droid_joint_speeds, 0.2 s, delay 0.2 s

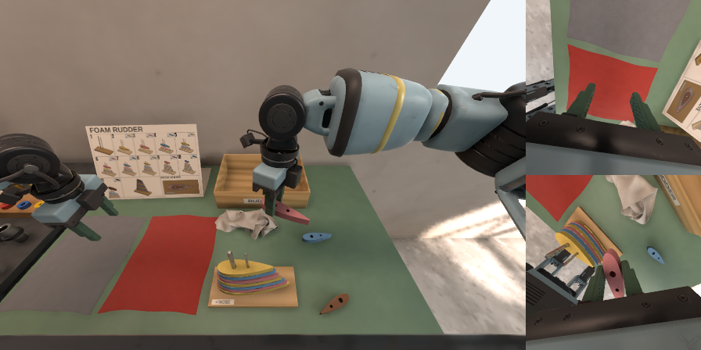R joints 122 19 -94 102 109 -88 22, 405 -26 264, -12 3 -99, 86 -49 -12, 28. L joints 133 77 -117 117 -87 84 -52, 399 402 195, 0 -1 -100, 100 0 0, 59. Torso joints 464. Base. Head 0 43. Camera 159 0 587, 73 0 -68, 0 -100 0

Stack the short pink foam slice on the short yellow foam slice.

[-0.08, -0.39, 0.13, -0.27, 0.07, -0.12, -0.53, 0.76, 0.00, 0.00, 0.00, 0.00, 0.00, 0.00, 0.00, 0.46, 0.000, 0.000, 0.000, 0.00, 0.00, 0.00]
